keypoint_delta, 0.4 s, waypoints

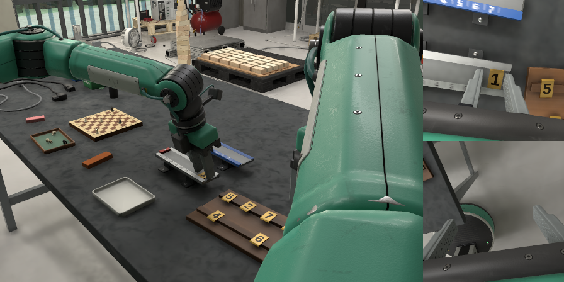R 135 298 363, 0 100 0, 58 0 -81, 110. L -27 453 791, 18 97 16, 65 0 -76, 30. Camera 1297, -1 44 90, 100 2 0

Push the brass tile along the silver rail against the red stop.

R500500501500500499500499499 L499501507496501506495499505
